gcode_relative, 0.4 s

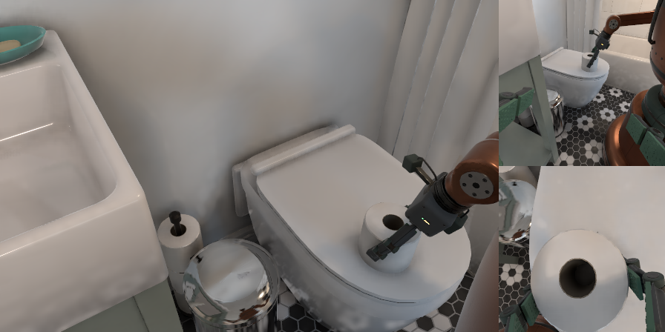R 202 -507 502, 37 -17 -91, -42 -91 0, 99. L 470 46 742, -33 -85 -42, -88 44 -19, 138. Camera 317 61 1194, 21 -70 -69, -97 -26 -4

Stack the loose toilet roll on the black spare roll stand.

T1 G91 G1 X-0.1 Y0.8 Z0.7 A0.0 B0.0 C0.0 S92.0
